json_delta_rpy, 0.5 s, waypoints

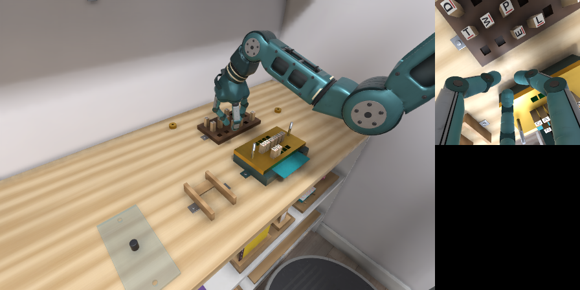R 531 106 888, 1 -13 -99, -82 -57 7, 22, tips 0 -19 152, 17 10 153, -17 10 152. Base. Camera 95 487 1261, 62 -47 -63, -58 -81 2

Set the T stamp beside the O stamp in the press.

{"arm": {"position": {"x": 80.1, "y": 21.9, "z": -18.4}, "rotation": {"roll": -1.5, "pitch": -0.4, "yaw": -0.1}, "thumb": {"thumb_x": 0.0, "thumb_y": -0.1, "thumb_z": 0.0}, "index": {"index_x": -0.3, "index_y": 0.3, "index_z": 0.0}, "middle": {"middle_x": 0.1, "middle_y": 0.4, "middle_z": 0.0}}}
